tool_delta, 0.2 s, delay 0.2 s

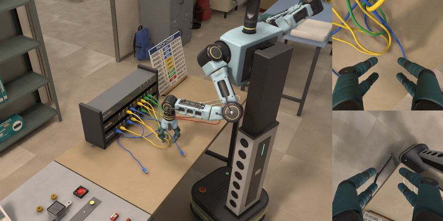R 596 989 1951, 0 100 0, 4 0 -100, 44, tips 19 -30 131, 19 30 131, -19 30 131, -19 -30 131. L 17 1140 1320, -1 100 1, 100 1 -1, 38, tips 18 27 131, 19 -27 131, -19 -27 131, -19 27 131. Base. Camera 1219, 0 59 81, 100 0 0

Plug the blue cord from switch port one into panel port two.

R501500500500500500501i500501500r500500500 L491560532500500454499t500500500i500500500m500499500r500500500 B500500500
